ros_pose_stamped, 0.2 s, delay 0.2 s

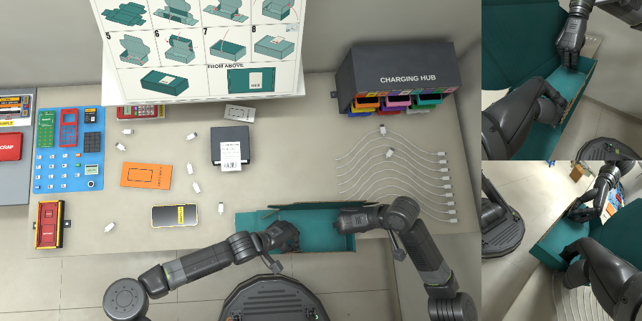R 449 -202 847, 2 -10 -100, -6 99 -10, 4, tips 17 34 123, 23 54 123, 6 52 121, -10 44 55, -22 41 51. L 400 -37 852, -39 -42 -82, -73 68 0, 0, tips 14 -41 123, 23 -47 125, 6 -49 124, -10 -41 61, -21 -40 55. Base. Camera 421 124 1984, 22 -1 -98, -6 -100 0
right_pose: {position: {x: 0.4489, y: -0.2020, z: 0.8475}, orientation: {x: -0.030, y: 0.998, z: -0.049, w: 0.008}}
right_gripper: {position: 0.0037}
right_thumb: {thumb_x: 0.0170, thumb_y: 0.0342, thumb_z: 0.1228}
right_index: {index_x: 0.0232, index_y: 0.0536, index_z: 0.1227}
right_middle: {middle_x: 0.0059, middle_y: 0.0523, middle_z: 0.1211}
right_ring: {ring_x: -0.0100, ring_y: 0.0438, ring_z: 0.0548}
right_little: {little_x: -0.0219, little_y: 0.0414, little_z: 0.0512}
left_pose: {position: {x: 0.3998, y: -0.0367, z: 0.8525}, orientation: {x: 0.383, y: -0.874, z: 0.118, w: 0.273}}
left_gripper: {position: 0.0000}
left_thumb: {thumb_x: 0.0138, thumb_y: -0.0412, thumb_z: 0.1231}
left_index: {index_x: 0.0233, index_y: -0.0472, index_z: 0.1246}
left_middle: {middle_x: 0.0057, middle_y: -0.0489, middle_z: 0.1245}
left_ring: {ring_x: -0.0103, ring_y: -0.0410, ring_z: 0.0607}
left_little: {little_x: -0.0214, little_y: -0.0402, little_z: 0.0552}
base: {forward: 0.0000, left: 0.0000, turn_left: 0.000}

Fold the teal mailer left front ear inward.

right_pose: {position: {x: 0.4479, y: -0.2034, z: 0.8368}, orientation: {x: -0.029, y: 0.999, z: -0.046, w: 0.001}}
right_gripper: {position: 0.0000}
right_thumb: {thumb_x: 0.0193, thumb_y: 0.0602, thumb_z: 0.1119}
right_index: {index_x: 0.0216, index_y: 0.0459, index_z: 0.1196}
right_middle: {middle_x: 0.0053, middle_y: 0.0471, middle_z: 0.1187}
right_ring: {ring_x: -0.0102, ring_y: 0.0437, ring_z: 0.0560}
right_little: {little_x: -0.0212, little_y: 0.0410, little_z: 0.0521}
left_pose: {position: {x: 0.4241, y: -0.0159, z: 0.8749}, orientation: {x: 0.428, y: -0.853, z: 0.132, w: 0.267}}
left_thumb: {thumb_x: 0.0162, thumb_y: -0.0530, thumb_z: 0.1195}
left_index: {index_x: 0.0221, index_y: -0.0448, index_z: 0.1231}
left_middle: {middle_x: 0.0058, middle_y: -0.0429, middle_z: 0.1225}
left_ring: {ring_x: -0.0105, ring_y: -0.0410, ring_z: 0.0606}
left_little: {little_x: -0.0206, little_y: -0.0402, little_z: 0.0558}
base: {forward: -0.0001, left: 0.0000, turn_left: -0.001}
